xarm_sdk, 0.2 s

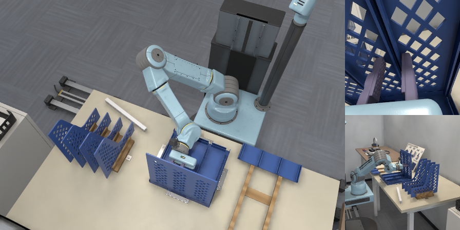R 549 -70 145, 100 -1 1, -1 -100 0, 26. Base. Camera 912 112 1252, -47 -21 -86, -40 92 -1
arm.set_servo_cartesian([548.6, -70.0, 145.1, -31.2, -89.5, -149.2])
arm.set_gripper_position(310)
base.move(0.0, 0.0, 0.0)

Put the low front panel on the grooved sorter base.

arm.set_servo_cartesian([539.8, -72.7, 161.1, -34.8, -89.5, -145.5])
base.move(0.0, -0.2, 0.0)
